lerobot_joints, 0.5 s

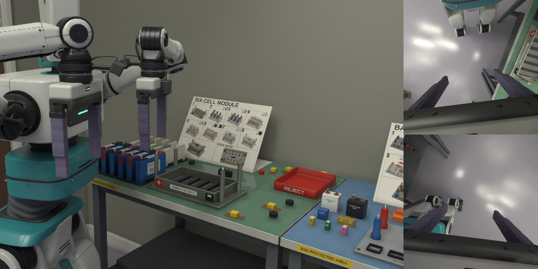R joints -2 116 32 122 -52 99 -137, 296 -325 1129, 0 0 -100, 0 -100 0, 128. L joints 113 2 -81 85 -67 101 -93, 367 -59 1115, 0 0 -100, 0 100 0, 128. Torso joints 360. Base. Camera 710 -1090 1399, -20 95 -24, 98 21 3
{"right_j1.pos": -1.6, "right_j2.pos": 116.1, "right_j3.pos": 32.2, "right_j4.pos": 122.1, "right_j5.pos": -51.6, "right_j6.pos": 98.7, "right_j7.pos": -136.9, "right_grip.pos": 100, "left_j1.pos": 113.1, "left_j2.pos": 2.2, "left_j3.pos": -81.0, "left_j4.pos": 85.2, "left_j5.pos": -67.5, "left_j6.pos": 101.0, "left_j7.pos": -92.9, "left_grip.pos": 100, "t1.pos": 359.8, "forward.pos": 0.0, "left.pos": 0.0, "turn_left.pos": 0.0}

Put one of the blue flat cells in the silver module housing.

{"right_j1.pos": -1.5, "right_j2.pos": 116.0, "right_j3.pos": 32.2, "right_j4.pos": 122.2, "right_j5.pos": -51.6, "right_j6.pos": 98.8, "right_j7.pos": -136.8, "right_grip.pos": 100, "left_j1.pos": 113.2, "left_j2.pos": 2.1, "left_j3.pos": -81.0, "left_j4.pos": 85.2, "left_j5.pos": -67.4, "left_j6.pos": 101.0, "left_j7.pos": -92.8, "left_grip.pos": 100, "t1.pos": 359.8, "forward.pos": 138.9, "left.pos": 15.4, "turn_left.pos": 12.6}
